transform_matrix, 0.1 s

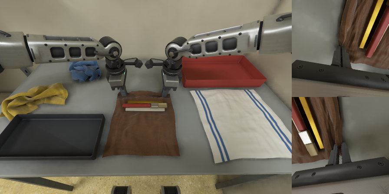R 496 -82 14, 1 9 -100, 100 0 1, 9. L 499 96 14, 0 -9 -100, -100 0 0, 2. Base. Head 0 49. Camera 118 0 418, 66 0 -75, 0 -100 0
right matrix: -0.006 1.000 0.007 0.496 0.996 0.005 0.089 -0.082 0.089 0.007 -0.996 0.014; gripper: 0.009
left matrix: 0.003 -1.000 0.003 0.499 -0.996 -0.004 -0.091 0.096 0.091 -0.002 -0.996 0.014; gripper: 0.002
base: 0.000 0.000 0.000
head: -0.001 0.850

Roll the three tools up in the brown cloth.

right matrix: -0.005 1.000 0.004 0.495 0.996 0.005 0.089 -0.083 0.089 0.004 -0.996 0.011; gripper: 0.004
left matrix: 0.004 -1.000 -0.001 0.498 -0.996 -0.003 -0.090 0.097 0.090 0.002 -0.996 0.012
head: -0.001 0.853
